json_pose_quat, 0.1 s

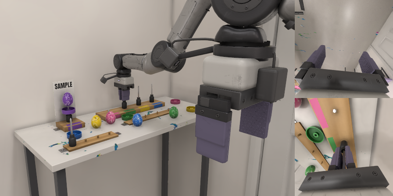R 220 -669 78, 0 0 -100, 22 -97 0, 13. L 422 254 262, 1 0 -100, -96 -29 -1, 94. Base. Camera 665 492 396, -43 -87 -25, -90 44 0
{"right": {"position": [0.220, -0.669, 0.078], "rotation": [0.000, -0.994, -0.112, 0.000], "gripper": 0.013}, "left": {"position": [0.422, 0.254, 0.262], "rotation": [0.001, -0.804, 0.594, -0.005], "gripper": 0.094}, "base": [0.000, 0.000, 0.000]}

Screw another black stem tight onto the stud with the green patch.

{"right": {"rotation": [0.000, -0.991, -0.134, 0.000], "gripper": 0.020}}
